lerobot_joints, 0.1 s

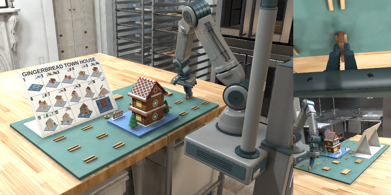R joints -16 30 -37 124 -9 25 -99, 454 -186 943, 0 -38 -93, 100 2 0, 7. Torso joints 554. Base. Camera -483 1089 1547, 66 -66 -37, -71 -71 0
{"j1.pos": -16.4, "j2.pos": 30.1, "j3.pos": -36.8, "j4.pos": 124.3, "j5.pos": -8.9, "j6.pos": 24.7, "j7.pos": -98.6, "grip.pos": 7, "t1.pos": 554.0, "forward.pos": 0.0, "left.pos": 0.0, "turn_left.pos": 0.0}

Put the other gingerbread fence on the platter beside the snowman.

{"j1.pos": -16.4, "j2.pos": 30.1, "j3.pos": -36.8, "j4.pos": 124.3, "j5.pos": -8.9, "j6.pos": 24.6, "j7.pos": -98.6, "grip.pos": 7, "t1.pos": 554.0, "forward.pos": 0.0, "left.pos": 0.0, "turn_left.pos": 0.0}
